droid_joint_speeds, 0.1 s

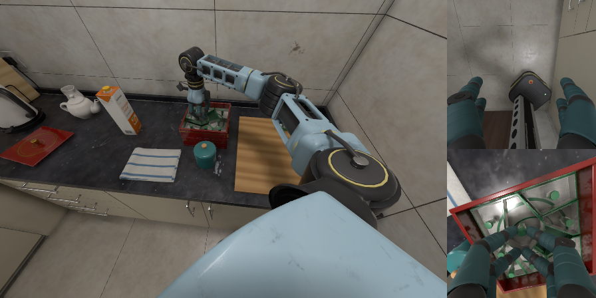R joints 81 42 -74 66 -100 97 -94, 580 -313 874, -1 -1 -100, 44 -90 0, 10, tips 19 -12 131, 19 14 131, -19 7 129, -19 -8 129. L joints 113 109 -95 133 -84 107 -23, 289 406 940, 0 0 -100, 67 -74 0, 112, tips 19 66 131, 19 -66 131, -19 -66 131, -19 66 131. Torso joints 605. Base. Head -40 52. Camera 111 -48 1299, 47 -40 -78, -64 -77 0

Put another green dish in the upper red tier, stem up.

[-0.09, 0.00, -0.02, 0.00, -0.03, -0.10, 0.00, 1.00, 0.000, 0.000, 0.000, 0.000, 0.000, 0.000, 0.000, 0.000, 0.000, 0.000, 0.000, 0.000, 0.00, 0.00, 0.00, 0.00, 0.00, 0.00, 0.00, 0.00, 0.000, 0.000, 0.000, 0.000, 0.000, 0.000, 0.000, 0.000, 0.000, 0.000, 0.000, 0.000, 0.000, 0.000, 0.000, 0.00, 0.00, 0.00]
